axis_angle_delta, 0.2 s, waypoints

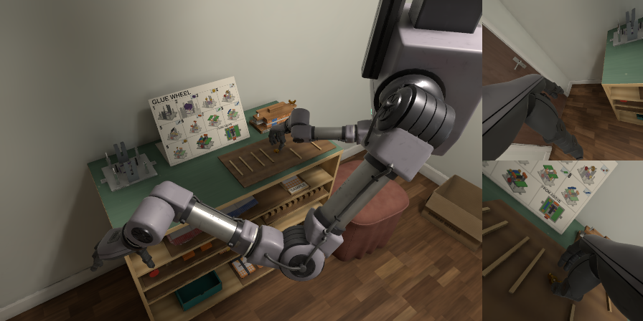R 356 -384 50, 0 0 -100, 75 -66 0, 32, tips 15 23 124, 23 70 125, 5 70 125, -13 70 122, -33 71 109. L 593 424 257, 0 0 -100, -100 0 0, 96, tips 15 12 123, 26 -105 124, 5 -106 125, -16 -106 122, -40 -102 103. Base. Camera 216 777 954, 19 -73 -65, -96 -26 1

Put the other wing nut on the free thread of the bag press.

right position: -0.2 0.0 -2.0; rotation: -0.65 0.34 0.68 0.4; gripper: 3.2; thumb: 0.0 0.0 0.0; index: 0.0 -0.1 0.0; middle: 0.0 0.0 0.0; ring: 0.0 0.0 0.0; little: 0.0 0.0 0.0
left position: 0.0 0.0 0.0
base: 0.0 0.0 0.0
